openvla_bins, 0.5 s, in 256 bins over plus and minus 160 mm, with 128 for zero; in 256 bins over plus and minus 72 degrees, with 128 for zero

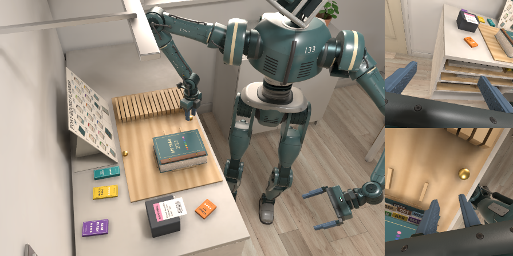R -9 -60 1615, -2 70 72, 61 -56 56, 36. L 422 296 1185, -89 36 27, -12 -76 64, 110. Base. Camera 1199, 2 -70 -72

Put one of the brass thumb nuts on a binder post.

132 113 160 128 137 138 83 128 128 128 128 128 128 255 128 128 128
